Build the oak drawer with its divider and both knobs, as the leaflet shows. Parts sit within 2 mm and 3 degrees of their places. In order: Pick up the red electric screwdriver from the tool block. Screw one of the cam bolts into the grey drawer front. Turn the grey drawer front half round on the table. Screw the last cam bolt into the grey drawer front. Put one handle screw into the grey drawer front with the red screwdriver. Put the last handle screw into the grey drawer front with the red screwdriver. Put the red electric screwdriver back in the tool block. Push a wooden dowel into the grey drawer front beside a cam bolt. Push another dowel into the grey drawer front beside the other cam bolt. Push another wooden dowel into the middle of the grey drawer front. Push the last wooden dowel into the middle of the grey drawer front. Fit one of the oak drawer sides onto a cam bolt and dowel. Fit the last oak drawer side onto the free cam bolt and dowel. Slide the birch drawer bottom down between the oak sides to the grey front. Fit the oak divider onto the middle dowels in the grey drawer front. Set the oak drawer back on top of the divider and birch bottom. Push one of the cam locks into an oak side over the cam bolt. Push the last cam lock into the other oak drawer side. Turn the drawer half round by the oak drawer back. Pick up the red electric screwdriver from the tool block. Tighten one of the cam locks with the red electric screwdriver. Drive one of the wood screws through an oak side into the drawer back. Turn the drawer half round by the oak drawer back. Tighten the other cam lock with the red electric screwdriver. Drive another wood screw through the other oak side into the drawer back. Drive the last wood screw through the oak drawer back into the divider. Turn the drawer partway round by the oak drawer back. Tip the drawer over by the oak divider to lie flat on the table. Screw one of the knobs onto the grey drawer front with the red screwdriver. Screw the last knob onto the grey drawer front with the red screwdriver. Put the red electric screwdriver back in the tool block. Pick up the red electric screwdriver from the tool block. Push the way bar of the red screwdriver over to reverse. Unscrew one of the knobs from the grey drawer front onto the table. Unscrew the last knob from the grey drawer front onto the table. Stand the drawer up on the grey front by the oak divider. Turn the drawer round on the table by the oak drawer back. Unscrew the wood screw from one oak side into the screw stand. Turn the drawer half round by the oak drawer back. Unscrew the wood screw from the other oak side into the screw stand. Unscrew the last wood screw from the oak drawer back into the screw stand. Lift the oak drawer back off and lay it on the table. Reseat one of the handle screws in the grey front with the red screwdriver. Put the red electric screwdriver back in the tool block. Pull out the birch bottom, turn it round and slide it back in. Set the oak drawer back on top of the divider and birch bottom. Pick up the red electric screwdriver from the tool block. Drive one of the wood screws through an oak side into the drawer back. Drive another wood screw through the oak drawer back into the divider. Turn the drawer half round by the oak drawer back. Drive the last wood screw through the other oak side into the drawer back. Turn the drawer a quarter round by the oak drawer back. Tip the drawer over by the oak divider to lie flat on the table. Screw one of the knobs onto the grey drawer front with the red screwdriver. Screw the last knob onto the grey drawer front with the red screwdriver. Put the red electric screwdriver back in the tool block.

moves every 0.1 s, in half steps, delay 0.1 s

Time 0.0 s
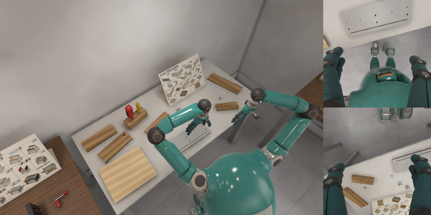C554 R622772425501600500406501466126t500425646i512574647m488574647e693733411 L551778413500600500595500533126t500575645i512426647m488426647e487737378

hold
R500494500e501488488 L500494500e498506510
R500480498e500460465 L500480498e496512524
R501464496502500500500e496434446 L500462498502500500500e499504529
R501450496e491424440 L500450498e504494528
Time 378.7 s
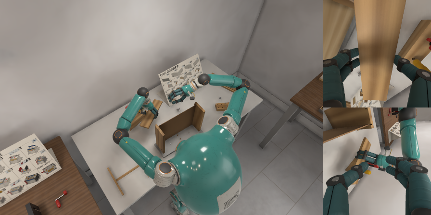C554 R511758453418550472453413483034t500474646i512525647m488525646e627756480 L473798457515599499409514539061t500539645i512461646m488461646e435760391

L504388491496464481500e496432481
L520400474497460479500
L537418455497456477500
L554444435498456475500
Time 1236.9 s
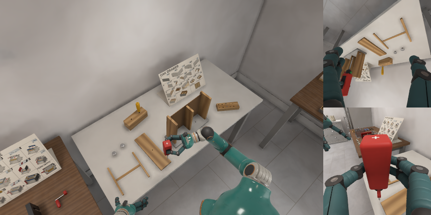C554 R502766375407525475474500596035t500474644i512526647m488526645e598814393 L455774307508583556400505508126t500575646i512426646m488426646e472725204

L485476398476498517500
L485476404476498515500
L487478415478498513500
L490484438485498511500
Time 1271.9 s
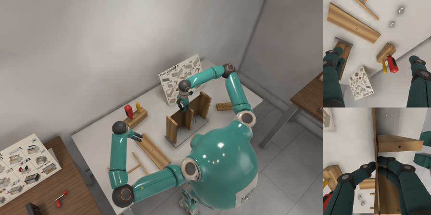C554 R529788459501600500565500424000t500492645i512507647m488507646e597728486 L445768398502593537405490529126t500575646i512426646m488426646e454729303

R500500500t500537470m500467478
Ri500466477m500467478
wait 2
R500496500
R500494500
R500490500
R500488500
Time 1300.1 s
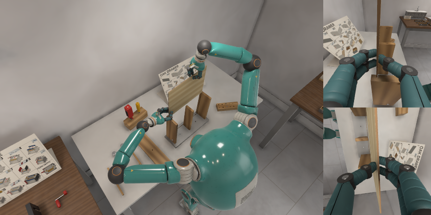C554 R542723470487599510435484574000t500493644i512506646m488506646e618694465 L507772441570529565567504426000t500508644i512495646m488495645e439752333

R499496496 L500500498500502500500
R499498496500500500500
L500500500
R500500500
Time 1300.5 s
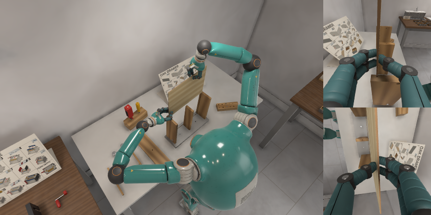C554 R542722470487599510435484574000t500493644i512506646m488506646e618693465 L507772441571529564566504425000t500508644i512495646m488495645e439752333

hold
R500498500
hold
R500500500
R502500500500500502500 L500502500500500502500
hold
R502500500 L500500500
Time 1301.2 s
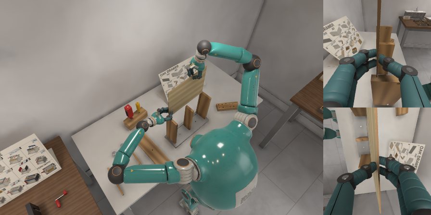C554 R542722470487599510435484574000t500493644i512506646m488506646e618694465 L507772441571529564566504425000t500508644i512495646m488495645e439752334

L500500500
hold
hold
R500500502 L500500500498502501500
R501502502498500501500
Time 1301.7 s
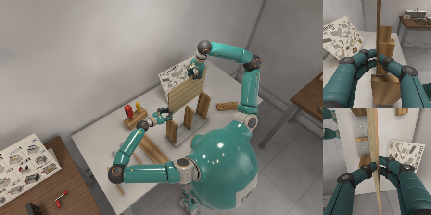C554 R542723470487599510435484574000t500493644i512506646m488506646e618694465 L507772441571529564566504425000t500508644i512495646m488495645e439752334

R503502503 L502500500
hold
R502500500500500502500 L500500500
hold
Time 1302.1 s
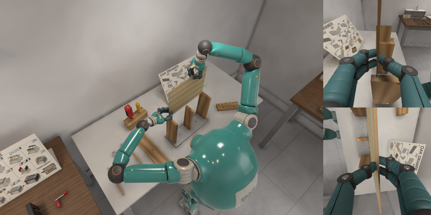C554 R543723471486599509435484575000t500493644i512506646m488506646e619694466 L508772441571530564566503425000t500508644i512495646m488495645e439751334

R500498500
hold
L500500500500500502500
R502500500500500502500 L502500500
R503502503497500503500 L502500500497500503500
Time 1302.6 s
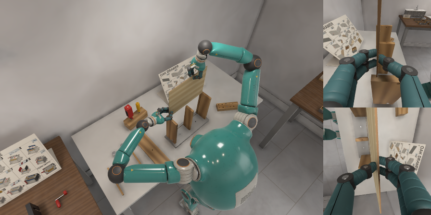C554 R543723471486599509436484575000t500493644i512506646m488506646e619694466 L508772442571530564566504425000t500508644i512495646m488495645e439751334

R505504503
R505504503
R501502502500500502500
R500498500
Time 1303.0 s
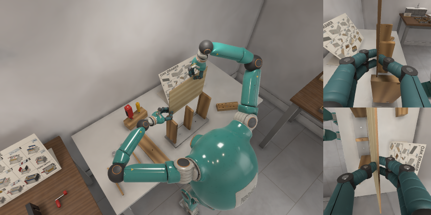C554 R544724471485599508436484575000t500493644i512506646m488506646e621695467 L508772442570532564566503425000t500508644i512495646m488495645e439750334

hold
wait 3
R500502500 L500504500
R500504500 L500508500
R500508500 L500510500
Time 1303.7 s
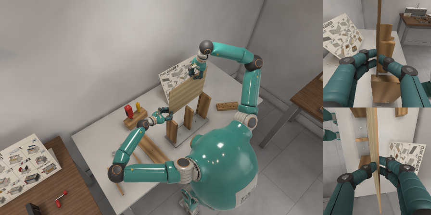C554 R544724471485598508436484575000t500493644i512506646m488506646e621695467 L508772442570532564566504425000t500508644i512495646m488495645e439750335

R500508500 L500510500
R500508500 L500510500
R498508500 L500510500
R499508498500500500500 L500510500
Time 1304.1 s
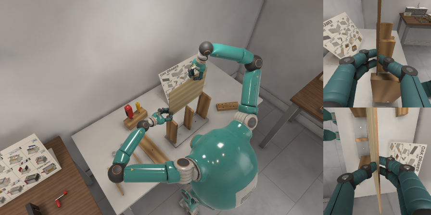C554 R543726471484598508436484575000t500493644i512506646m488506646e621696467 L508774442570532564566504425000t500508644i512495646m488495645e439751335

R500506498 L502508500
L502504500
hold
L500500500
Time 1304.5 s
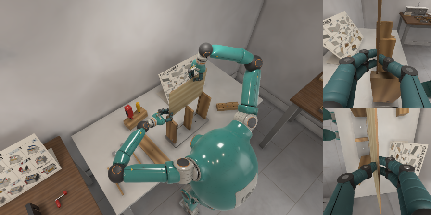C554 R543728471485598509436484575000t500493644i512506646m488506646e622696468 L508776442570532564566503425000t500508644i512495646m488495645e439752335

hold
Lt500471481i500526484m500524486
Lt500489495i500510496m500509496
Lt500501500i500499500m500499500
Lt500502500i500498500m500498500
Lt500502500i500497500m500497500
Lt500503500i500496500m500496500
